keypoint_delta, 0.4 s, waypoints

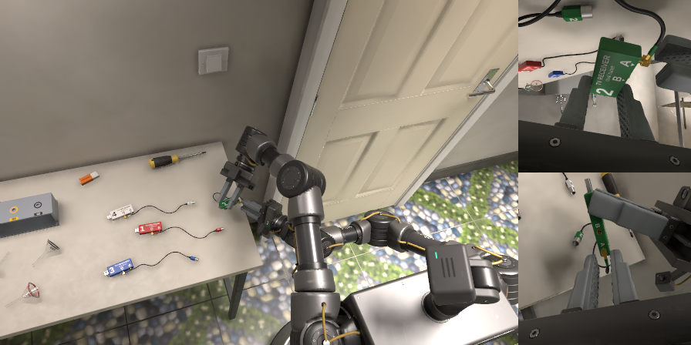R 87 1135 618, -76 27 59, 7 -87 49, 14. L 21 1116 615, -40 51 -76, 76 -27 -59, 29. Camera 1192, 10 83 55, 99 -11 0

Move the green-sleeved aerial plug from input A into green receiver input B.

R491503508499500498499500499 L500501500479507516522492484
